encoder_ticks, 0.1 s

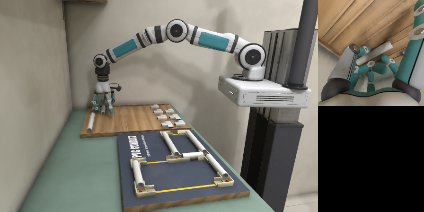R joints 7 67 50 0 63 -21, 773 -93 33, 0 0 -100, 97 23 0, 45, tips 0 -16 147, 111 -36 130, 22 30 146, -22 30 147, 20 6 93. Torso joints 728. Base. Camera 468 1034 387, 1 -96 -28, -100 -1 3
2132,2809,2622,2047,2761,1812,45,0,-16,147,111,-36,130,22,30,146,-22,30,147,20,6,93,728,0,0,2048

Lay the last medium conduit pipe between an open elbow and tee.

2132,2811,2624,2046,2756,1812,45,0,-16,147,112,-37,129,22,30,146,-22,30,146,20,6,93,728,0,0,2048
